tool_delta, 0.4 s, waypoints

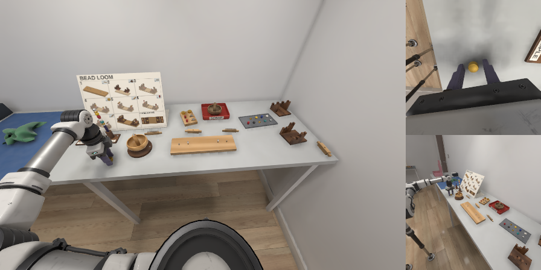R -424 503 371, 1 100 0, -39 0 92, 42. Camera 520, 0 69 72, 100 0 0

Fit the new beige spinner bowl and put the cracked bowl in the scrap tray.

R500500504500500500467
